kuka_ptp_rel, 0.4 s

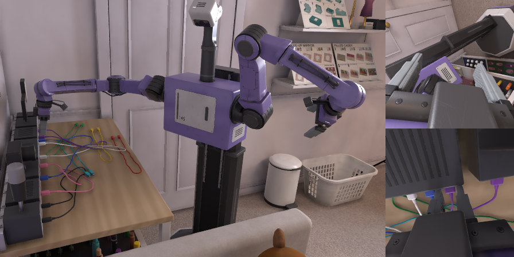R joints 137 100 47 79 -68 -102 44, 400 -682 67, 12 -7 -99, -50 -86 0, 25. L joints 157 -6 -90 124 30 -119 63, 35 437 304, -48 -56 -67, 69 24 -69, 94. Torso joints 685. Base. Camera 1177 722 675, -77 -53 -36, -59 81 5

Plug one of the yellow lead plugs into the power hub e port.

R: PTP_REL {A1 -2.63, A2 8.78, A3 10.27, A4 11.09, A5 -2.52, A6 -10.08, A7 20.16}
L: PTP_REL {A1 -0.05, A2 -0.06, A3 0.05, A4 0.02, A5 0.08, A6 -0.04, A7 0.05}
